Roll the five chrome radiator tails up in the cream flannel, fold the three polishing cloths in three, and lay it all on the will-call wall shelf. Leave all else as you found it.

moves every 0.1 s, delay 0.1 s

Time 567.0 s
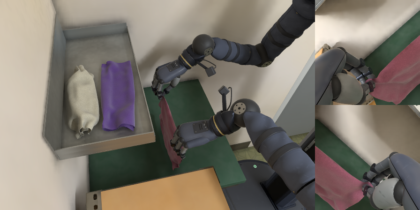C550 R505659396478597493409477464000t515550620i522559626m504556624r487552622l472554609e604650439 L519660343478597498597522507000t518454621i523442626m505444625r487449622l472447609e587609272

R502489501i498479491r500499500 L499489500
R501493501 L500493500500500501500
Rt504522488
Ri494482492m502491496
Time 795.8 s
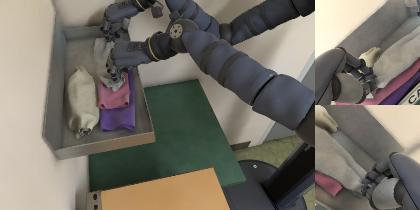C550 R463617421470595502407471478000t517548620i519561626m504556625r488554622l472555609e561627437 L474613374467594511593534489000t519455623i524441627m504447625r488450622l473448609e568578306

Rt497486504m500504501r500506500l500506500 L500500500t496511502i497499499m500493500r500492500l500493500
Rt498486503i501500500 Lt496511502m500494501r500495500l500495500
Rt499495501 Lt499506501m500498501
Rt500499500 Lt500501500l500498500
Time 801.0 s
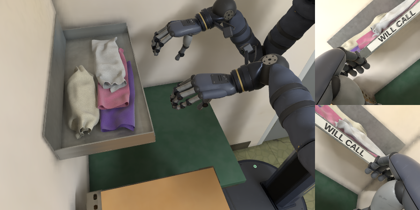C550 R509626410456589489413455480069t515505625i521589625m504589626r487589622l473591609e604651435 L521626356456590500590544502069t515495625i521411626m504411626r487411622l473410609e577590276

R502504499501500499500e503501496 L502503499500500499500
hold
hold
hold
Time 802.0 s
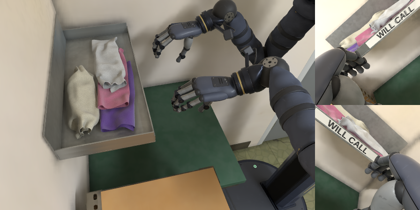C550 R509627409457590490412456480069t515505625i521589625m504589626r487590622l473591609e605651434 L522627356456590500590544502069t515495625i521411626m504411626r487410622l473409609e577591276

done
